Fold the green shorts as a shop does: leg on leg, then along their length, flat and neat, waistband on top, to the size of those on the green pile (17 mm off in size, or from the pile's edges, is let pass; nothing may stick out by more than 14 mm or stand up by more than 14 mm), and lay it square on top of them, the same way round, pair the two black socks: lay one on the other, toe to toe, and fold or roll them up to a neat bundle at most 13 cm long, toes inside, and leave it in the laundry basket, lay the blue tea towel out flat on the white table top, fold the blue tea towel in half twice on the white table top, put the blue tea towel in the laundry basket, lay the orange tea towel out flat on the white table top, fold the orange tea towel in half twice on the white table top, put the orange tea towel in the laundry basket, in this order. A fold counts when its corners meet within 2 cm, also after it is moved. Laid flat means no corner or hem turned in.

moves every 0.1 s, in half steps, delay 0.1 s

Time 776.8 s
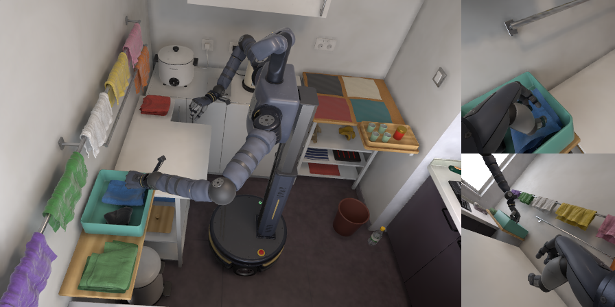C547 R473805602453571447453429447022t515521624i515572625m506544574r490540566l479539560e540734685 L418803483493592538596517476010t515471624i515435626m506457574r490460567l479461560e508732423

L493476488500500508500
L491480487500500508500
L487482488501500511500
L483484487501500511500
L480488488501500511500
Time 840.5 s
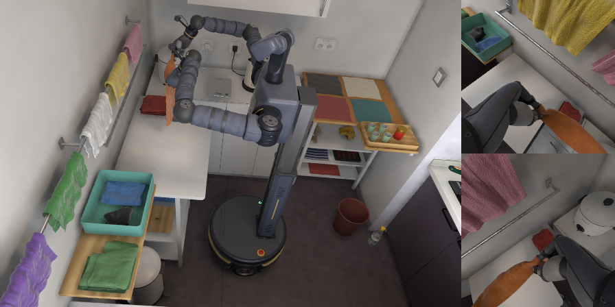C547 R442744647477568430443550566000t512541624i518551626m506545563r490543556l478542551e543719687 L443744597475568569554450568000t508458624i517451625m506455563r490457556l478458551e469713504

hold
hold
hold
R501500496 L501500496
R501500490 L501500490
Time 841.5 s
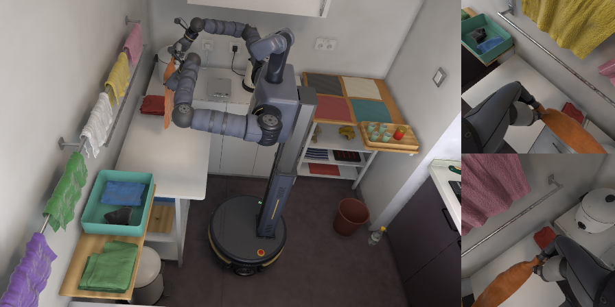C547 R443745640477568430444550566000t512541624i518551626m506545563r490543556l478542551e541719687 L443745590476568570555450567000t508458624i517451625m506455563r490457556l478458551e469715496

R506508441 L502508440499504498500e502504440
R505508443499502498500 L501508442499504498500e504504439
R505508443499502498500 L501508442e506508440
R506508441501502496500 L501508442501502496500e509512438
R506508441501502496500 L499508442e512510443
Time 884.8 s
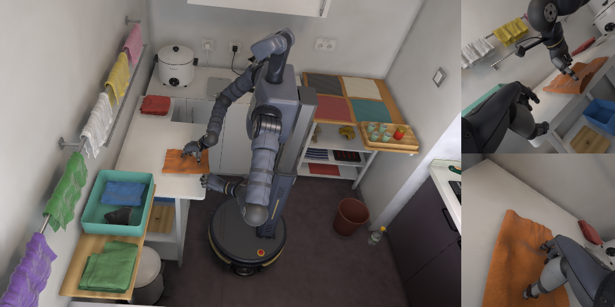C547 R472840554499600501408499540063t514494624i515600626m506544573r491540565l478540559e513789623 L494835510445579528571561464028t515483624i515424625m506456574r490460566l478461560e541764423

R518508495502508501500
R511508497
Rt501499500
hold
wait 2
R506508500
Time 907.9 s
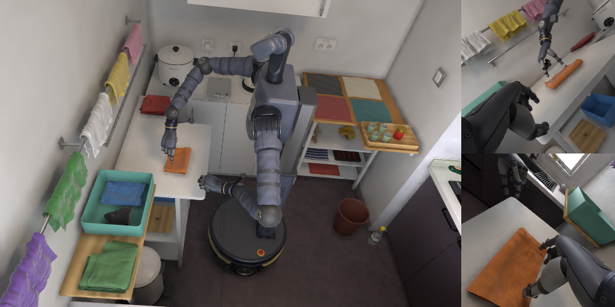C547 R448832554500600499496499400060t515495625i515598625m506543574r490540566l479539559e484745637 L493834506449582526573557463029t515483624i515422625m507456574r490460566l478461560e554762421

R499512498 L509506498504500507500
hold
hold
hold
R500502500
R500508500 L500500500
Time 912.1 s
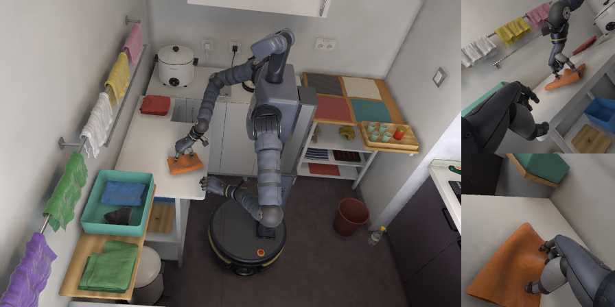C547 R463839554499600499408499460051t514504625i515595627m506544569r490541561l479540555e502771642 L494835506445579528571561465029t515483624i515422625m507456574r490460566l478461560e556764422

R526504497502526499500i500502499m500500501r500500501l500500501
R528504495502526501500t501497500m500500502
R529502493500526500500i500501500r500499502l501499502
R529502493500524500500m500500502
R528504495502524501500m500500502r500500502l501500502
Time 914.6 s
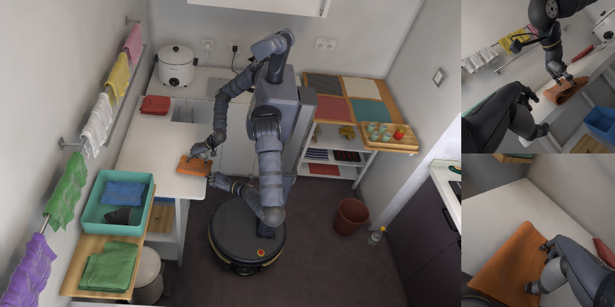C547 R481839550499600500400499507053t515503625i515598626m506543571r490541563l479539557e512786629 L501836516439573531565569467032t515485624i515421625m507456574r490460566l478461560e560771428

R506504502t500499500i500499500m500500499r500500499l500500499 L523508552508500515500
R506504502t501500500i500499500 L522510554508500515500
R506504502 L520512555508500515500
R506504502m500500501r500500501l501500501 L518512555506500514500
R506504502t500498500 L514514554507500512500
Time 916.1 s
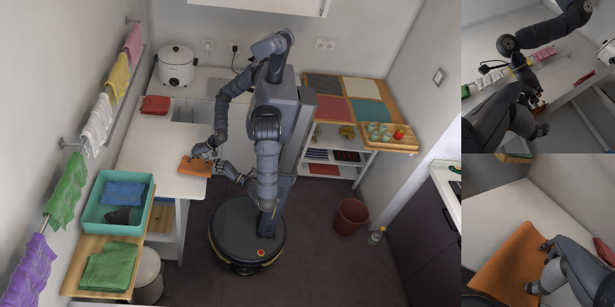C547 R483839550499600500400499507051t515504625i515596626m506543573r490541565l479539558e512787629 L507844549420543541538590480032t515485624i515421625m507456574r490460566l478461560e562797461

R503490503 Lt500502500i500499500
R501476504m500500501
R497462510501496502500t500492500i500502499m500500502r500499501l500500501e488484513
R495456517500490506500e485478525
R490458530500484508500r500500501e489470547 L496500501
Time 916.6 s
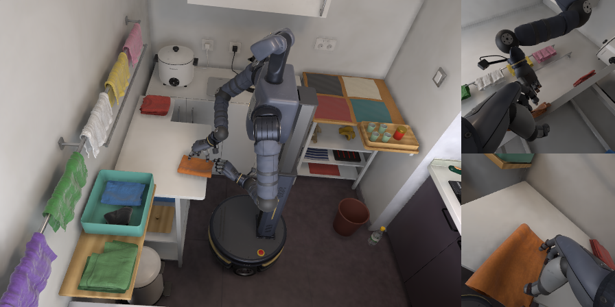C547 R482833551498600500400498505057t515499625i515597626m506543574r490540566l478539559e511786631 L507844549420543541539590480034t515487624i515420625m507456574r490460566l478461560e562797461

R481464545499478512500e495462565 L493500504499500502500
R476468558498476514500 L488500505501500502500
R474470565498476514500 L486500505
R478472566498474514500 L487498503501500502500
R484476566498474514500 L487500503
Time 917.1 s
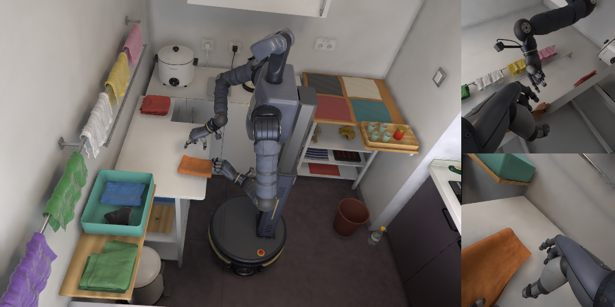C547 R476824565487599497402486485061t515495625i515598625m506543574r490540566l478539559e511775649 L504844549419542541538591481034t515487624i515420625m507456574r490460566l478461560e560797462

R491478562498476516500e536440580 L489500503
R499478556496478515500 L489500501
R503478551491478516500 L489500501
R503478549489478516500 L489500501
R505480549491478516500 L491498502
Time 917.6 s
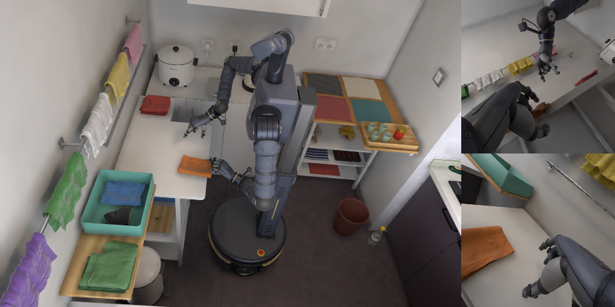C547 R474818580474596488411471465061t515495625i515598625m506543574r490540566l478539559e522760670 L501844550419541541537591481034t515487624i515420625m507456574r490460566l478461560e559798463

R504480547491478516500 L491498502
R504482547491478518500 L489500501
R502484544491478518500 L489500501
R503486542489478516500 L491500502
R504488538492480514500 L493498502
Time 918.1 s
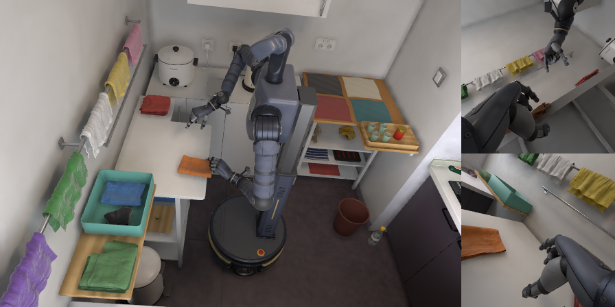C547 R475812591463589474426455451061t515495625i515598625m506543574r490540566l478539559e539747682 L498844550419541541537591481034t515487624i515420625m507456574r490460566l478461560e557798463

R504492530495484511500 L494500500
R503496519496488507500 L496500501
R499498510
L498500499
hold
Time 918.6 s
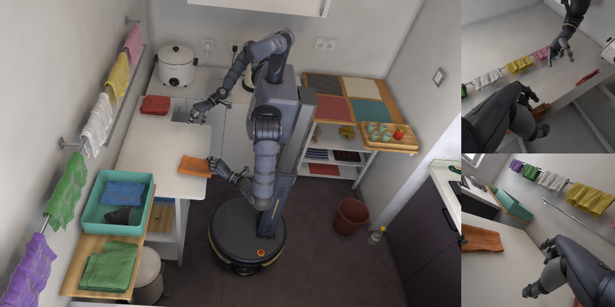C547 R475811597460585467435448445061t515495625i515598625m506543574r490540566l478539559e547742685 L497844551419541541537591481034t515487624i515420625m507456574r490460566l478461560e557798463

hold
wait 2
R499502487501504498500 L502500501
R499506475501508496500 L504500499
R501510459505514491500 L506500500
R502514449506520487500 L506500500
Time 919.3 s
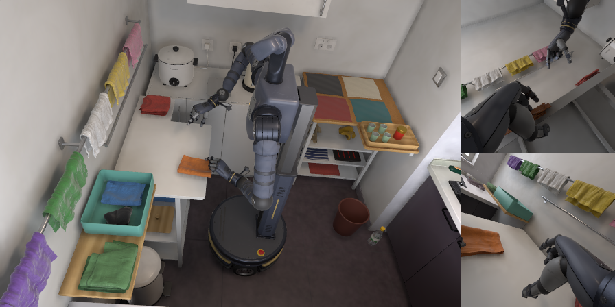C547 R475812594460586469431449448061t515495625i515598625m506543574r490540566l478539559e545744684 L497844551419541541537591481034t515487624i515420625m507456574r490460566l478461560e557798463

R501516442508522486500e438544470 L507500498
R502516440509522484500 L509500498
R502516438509522484500 L511500499
R502518438507524483500 L511500499
R502516438507524483500 L511500499501500502500
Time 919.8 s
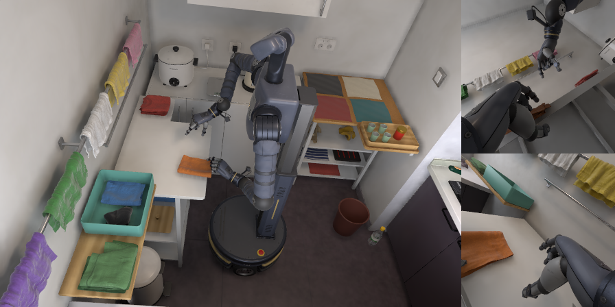C547 R476816579468593482416463460061t515495625i515598625m506543574r490540566l478539559e530757675 L500844551419541541537591481034t515487624i515420625m507456574r490460566l478461560e558798463

R502514438509524484500e440562425 L511500499
R501514438508524486500e442558418 L511500499
R501516438508522486500 L511500497
R502516438506522485500 L513500497
R503514437504522487500 L513500497
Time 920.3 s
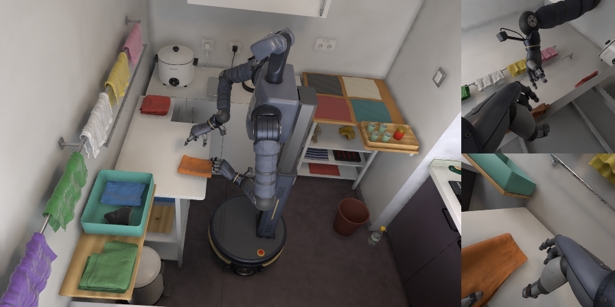C547 R477821562479598494405479478061t515495625i515598625m506543574r490540566l478539559e516773655 L503844550418540542536591482034t515487624i515420625m507456574r490460566l478461560e559798463

R504512435503522488500e472544405 L515500498
R505510431501520488500e477538404 L517500498498500499500
R505510429501520488500e485534405 L518500497499500498500
R505512429501520490500e493530405 L518500497
R504514435501520490500e497524412 L517498498
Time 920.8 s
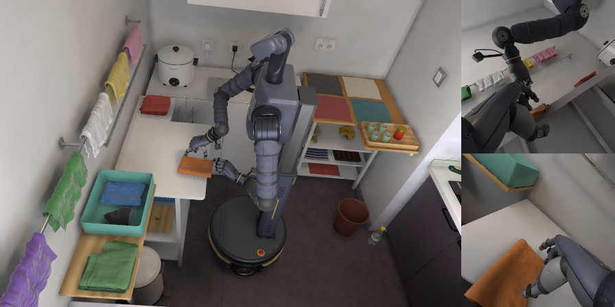C547 R479824544490600499401490497061t515495625i515598625m506543574r490540566l478539559e510785630 L507844549419542541537591481034t515487624i515420625m507456574r490460566l478461560e561797462

R503516445501518490500 L517498498
R503520459500516492500 L513500499
R502524471500514494500 L511500499
R500528484
R498526493 L504500501
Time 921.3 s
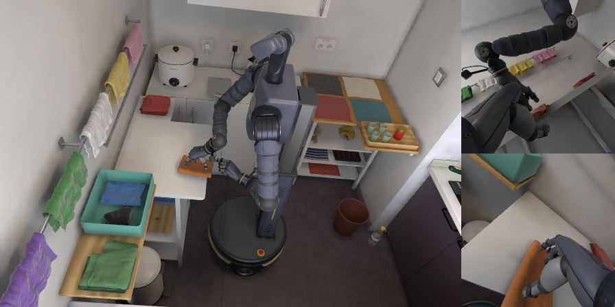C547 R480830532498600500401498512061t515495625i515598625m506543574r490540566l478539559e511790611 L511844549419542541537591481034t515487624i515420625m507456574r490460566l478461560e563797462

R499516498
R500506500
hold
hold
R500502500
R500506500
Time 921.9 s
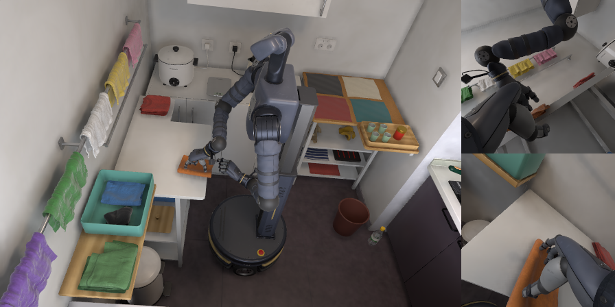C547 R480832532498600500401498511061t515495625i515598625m506543574r490540566l478539559e512791610 L511844549419541541537591481034t515487624i515420625m507456574r490460566l478461560e563797462

R502510501
R502510501501500498500
R500510500
R500510500
R500510500
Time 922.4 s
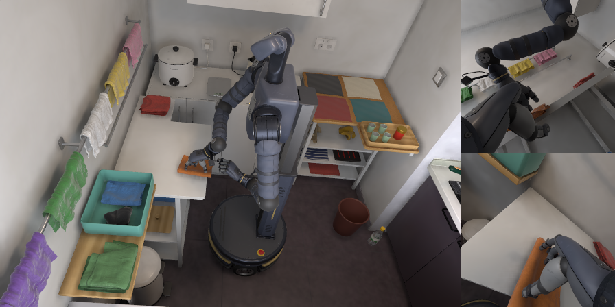C547 R480835532499600500401499511061t515495625i515598625m506543574r490540566l478539559e513791610 L511844549419541541537591481034t515487624i515420625m507456574r490460566l478461560e563797462

R501508498498502499500
R500506494
R498506491500500500500
R498504491
R500504492
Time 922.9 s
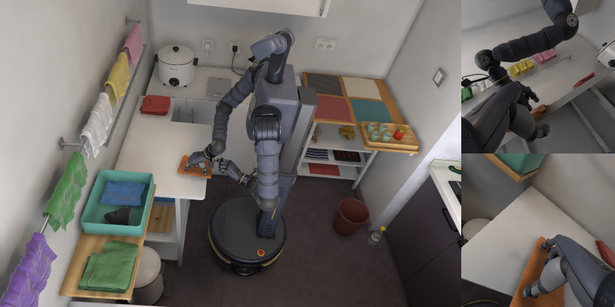C547 R480837531499600500401499512061t515495625i515598625m506543574r490540566l478539559e513792609 L511844549419541541537591481034t515487624i515420625m507456574r490460566l478461560e563797462

R500504492
hold
hold
R501500498
Re494496500
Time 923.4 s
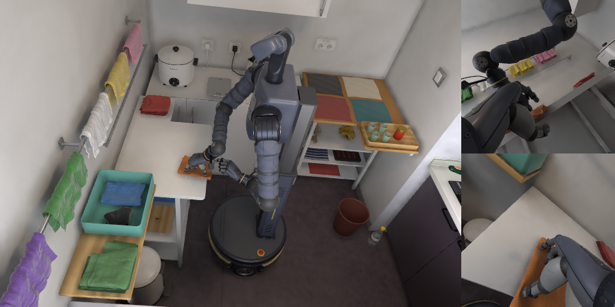C547 R480838529499600500401499512061t515495625i515598625m506543574r490540566l478539559e514792607 L511844549419541541537591481034t515487624i515420625m507456574r490460566l478461560e563797462

hold
hold
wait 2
R499502502
R499506502
R498508499
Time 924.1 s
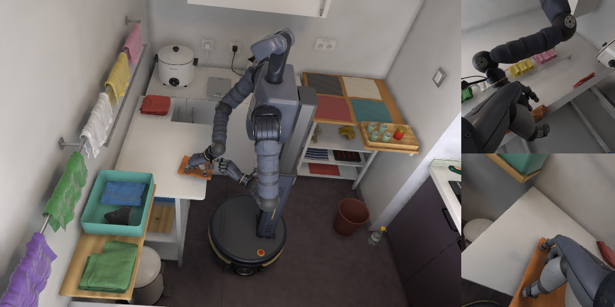C547 R480838529499600500401499512061t515495625i515598625m506543574r490540566l478539559e513791607 L511844549419541541537591481034t515487624i515420625m507456574r490460566l478461560e563797462

R498508499
R500508500
R499508502
hold
hold
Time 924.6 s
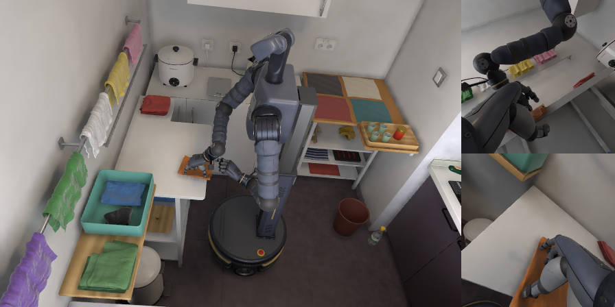C547 R479839529499600500401499512061t514495624i515598625m506543574r490540566l478539559e513791607 L511844549419541541537591481034t515487624i515420625m507456574r490460566l478461560e563797462

hold
R496504501t501501500
R491504502i500500501
R485504502
R479504502
R477504502t501502500
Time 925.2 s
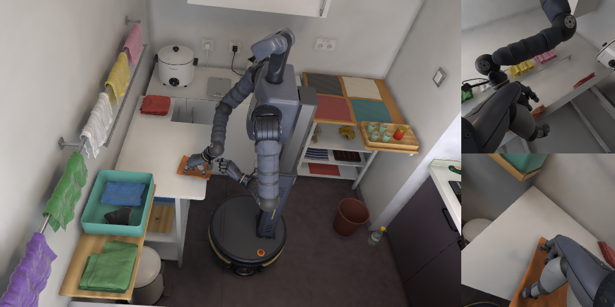C547 R477839529499600500401499512061t515494624i515598626m506543574r490540566l478539559e513791607 L511844549419541541537591481034t515487624i515420625m507456574r490460566l478461560e563797462

R475504501 L498500499499500498500
R477504502i501500499
R477504502 L500500500500500500500
R481504503i501501498 L500500500
R485504502t500503501
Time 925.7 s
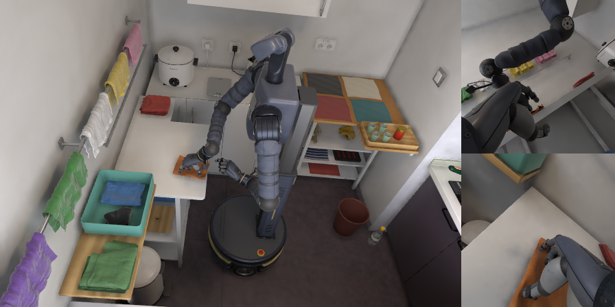C547 R472840529499600500401499512061t516494624i515597625m506543574r490540566l478539559e511790607 L511844549419542541537591481034t515487624i515420625m507456574r490460566l478461560e563797462

Ri500502499
Ri500502500
hold
hold
Rt500504501i500500501 L497496497497500495500t500499500
Rt499504501 L494492492494500490500t501495500i501505500l501499499
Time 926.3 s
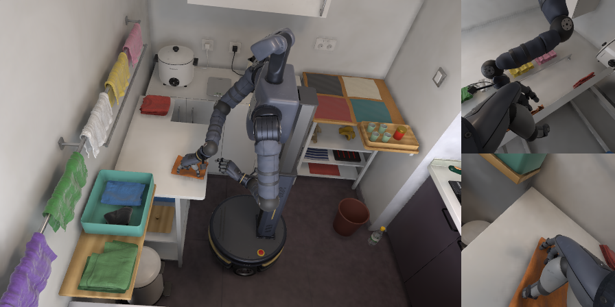C547 R471840529500600500401500512062t515494624i515599625m506543574r490540566l478539559e510790607 L511844549419542541538591481034t515487624i515420625m507456574r490460566l478461560e563797462

L491490489492500485500t500498500i500502500l501500500
Rt499504501 L489488489491500481500t500495500i500505500
Ri499500500 L487486488489500478500t500501500i500499500
L482488489489500478500
L480490490487500478500
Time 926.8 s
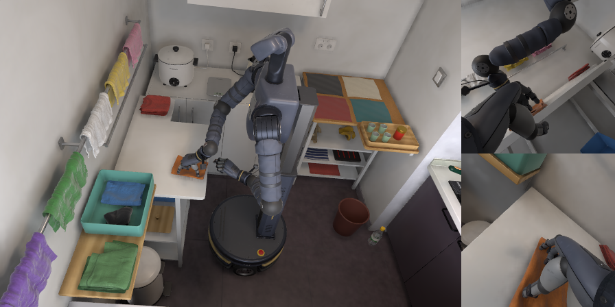C547 R470839529499600500401499512061t515495625i515599625m506543574r490540566l478539559e510790607 L509841546426556537550583474028t515483624i515424625m507456574r490460566l479461560e565793454

L479494494488500476500
L474496495488500476500
L472498496487500478500
Ri500499500 L474498497489500478500
Ri501499500 L479498500491500481500
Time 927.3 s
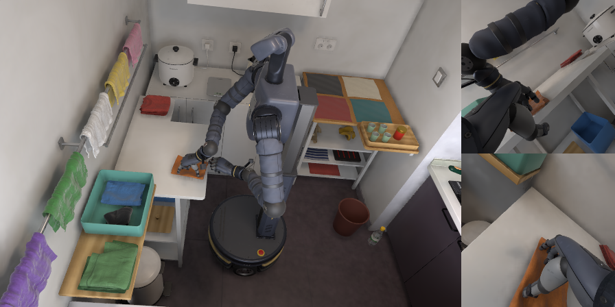C547 R470839529499600499401499512061t515495625i515599625m506543574r490540566l478539559e510790607 L503841544442576529567565465031t515485624i515422625m507456574r490460566l479461560e567790449

Rt500503500 L486502505494500486500e509504511
L493508511496500493500
hold
hold
L498500499
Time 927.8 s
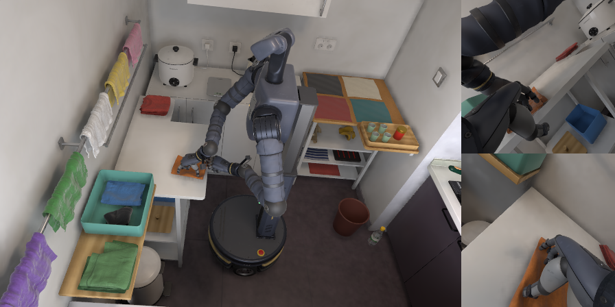C547 R470839529499600500401499512060t515496624i515598625m506543574r490540566l478539559e510790607 L500842545449582526573557462031t515485624i515422625m507456574r490460566l479461560e568790451

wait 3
L499502504
L500502508501498498500
L501502511
Rt501502501i499500500 L501504511
L499504510
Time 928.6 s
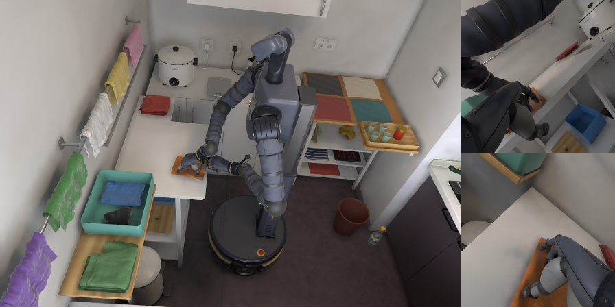C547 R470839529499600500401499512060t515496624i515598625m506543574r490540566l478539559e510790607 L500842547449582526573557463031t515485624i515422625m507456574r490460566l479461560e569791453

L500504508
L500506508
L500506508
L500506508
Rt500501500 L500508506
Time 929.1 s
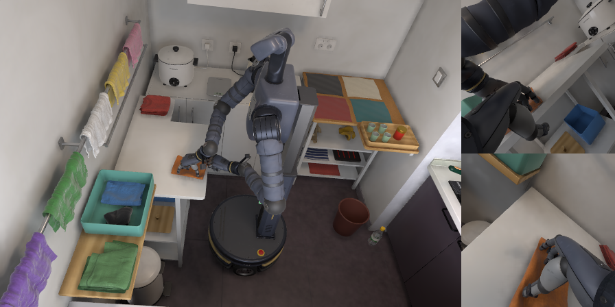C547 R470839529499600500401499512060t515496625i515598625m506543574r490540566l478539559e510790607 L500843549449582526573557463031t515485624i515422625m507456574r490460566l479461560e569793455

L500508506
Rt501501500i501500500 L499508504
L499506502
Rt501501500
Li500502501
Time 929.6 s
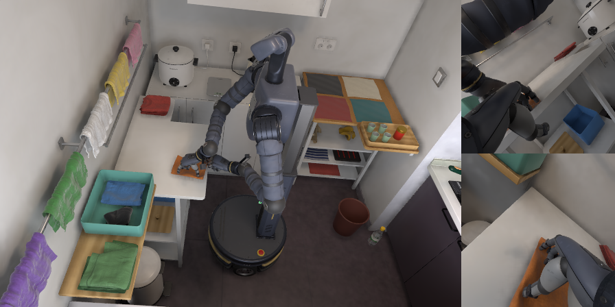C547 R470839529499600500401499512060t515496624i515598625m506543574r490540566l478539559e510790607 L500845550449582526573557464032t515485624i515420625m507456574r490460566l479461560e569793457

Ri500499500
R499504502
R499504504 Li500503500
R499504504502498501500 Li500504500
R500504506502494501500 Li501504500
R500504508500494500500
R500504508500494500500t499501500 Li501505500
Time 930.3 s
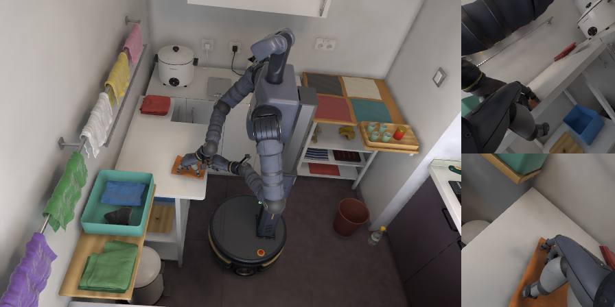C547 R470839530499600500401499510060t516495624i515598625m506543574r490540566l478539559e510789608 L500845550449582526573558464032t515485624i514420626m507456574r490460566l479461560e569793457

R500504508502492501500t498501500
R500504508502494501500e492494512 Li501505499
R500504508500496500500t497501500i499500500
hold
Li500505500
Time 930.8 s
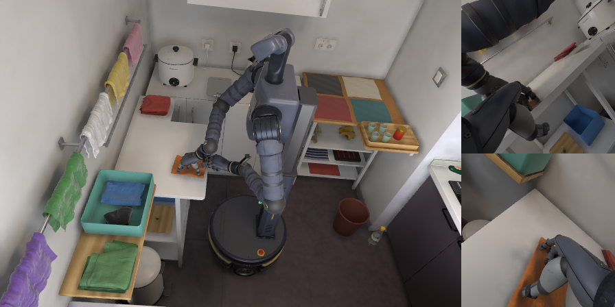C547 R470840531499600500400499505060t517495624i515598625m506543574r490540566l478539559e509788611 L500845550449582526573558464032t515485624i515421625m507456574r490460566l479461560e569793457

hold
Rt497501500 Li500506500
hold
Ri500500501 L500502500
L501492498
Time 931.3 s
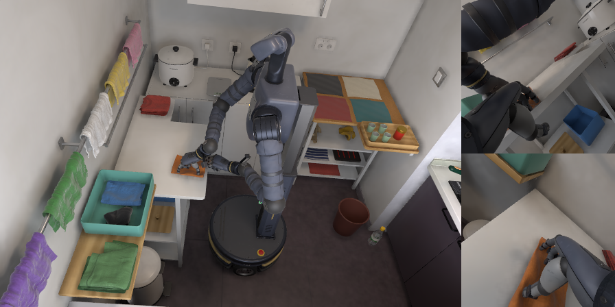C547 R470840532499600500400499505060t515496624i515598625m506543574r490540566l478539559e509788611 L500845550449582526573558464032t515485624i515421625m507456574r490460566l479461560e569793457

Rt498501501 L501484496499500502500
Ri501500500 L505482491502502507500
L512488485505502512500i500497500
Rt499500500i501500499 L524496473510500517500i500496500
Ri500501499 L533500463513500522500i500496500
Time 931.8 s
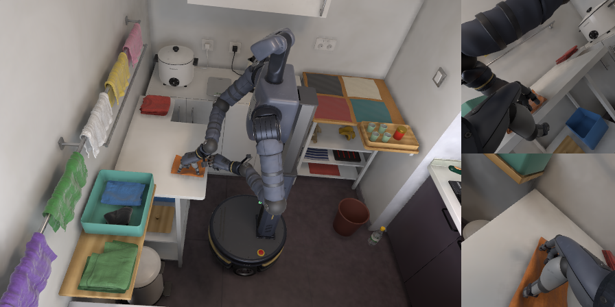C547 R470839532499600500400499505060t514496625i515597626m506543574r490540566l478539559e509788611 L502841549445579528570561464029t515485624i515426625m507456574r490460566l479461560e569792454

Ri501503498 L534502460512500524500
Ri501504497 L529504462512500524500
L521508468512500524500
Rt500500499i500504496 L514510473512500524500
Ri499503498 L510514478512500524500
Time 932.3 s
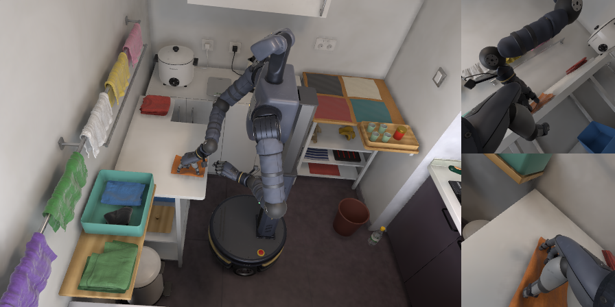C547 R470839532499600500400499505060t514495625i516598625m506543574r490540566l478539559e509788611 L509842539430562535555578472031t515485624i515422625m507456574r490460566l479461560e567789448

Rt500500499i499500501 L507516483513500522500
Ri499498503 L503514488510500517500
Rt500501500i500497502 L502510494505500512500
hold
hold
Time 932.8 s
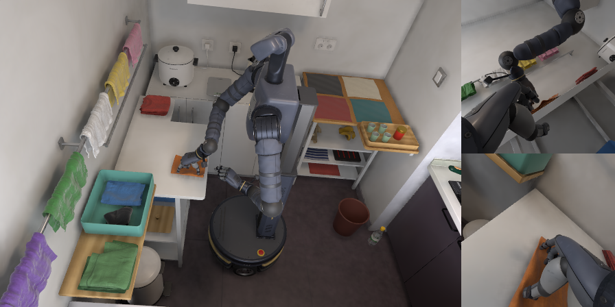C547 R470840532500600500400500505062t515495624i515600625m506543574r490540566l478539559e509788611 L510844535420545541540589479031t515485624i515422625m507456574r490460566l479461560e564791451

Rt500501501i500498501
hold
hold
R506504502
R510504501i501498500
